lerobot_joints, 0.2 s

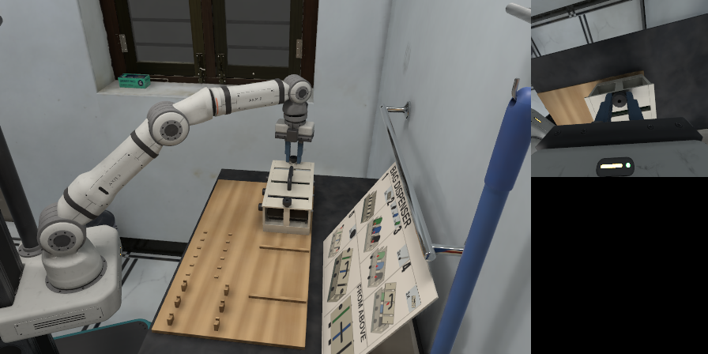R joints -5 46 43 0 91 -53, 738 64 947, 0 0 -100, 85 -52 0, 24. Torso joints 302. Base. Camera 337 -988 1551, 24 82 -51, 96 -28 0
{"j1.pos": -5.4, "j2.pos": 45.7, "j3.pos": 43.2, "j4.pos": -0.2, "j5.pos": 91.3, "j6.pos": -53.1, "grip.pos": 22, "t1.pos": 302.3, "forward.pos": 0.0, "left.pos": 0.0, "turn_left.pos": 0.0}

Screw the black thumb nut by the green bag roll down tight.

{"j1.pos": -5.4, "j2.pos": 45.9, "j3.pos": 42.7, "j4.pos": 0.1, "j5.pos": 91.4, "j6.pos": -25.3, "grip.pos": 14, "t1.pos": 302.5, "forward.pos": -0.1, "left.pos": 0.0, "turn_left.pos": 0.0}
